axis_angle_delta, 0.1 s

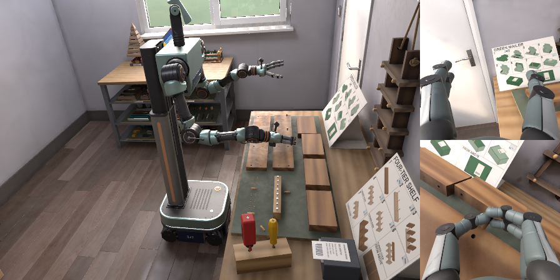R 664 -217 873, 89 31 -34, 43 -81 39, 0, tips 0 -8 130, 12 2 128, -12 7 131. L 588 269 1088, 100 -3 1, -2 -97 -24, 126, tips 0 75 145, 12 -74 147, -12 -74 147. Base. Camera 606 -1720 1784, -22 83 -51, 98 19 -10

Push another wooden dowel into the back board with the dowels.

right position: -1.6 0.3 0.0; rotation: 0.78 -0.59 -0.20 2.5; thumb: 0.0 0.5 -0.2; index: 0.0 -0.1 -0.1; middle: 0.0 -0.8 -0.5
left position: 0.0 0.0 0.0
base: 0.0 0.0 0.0
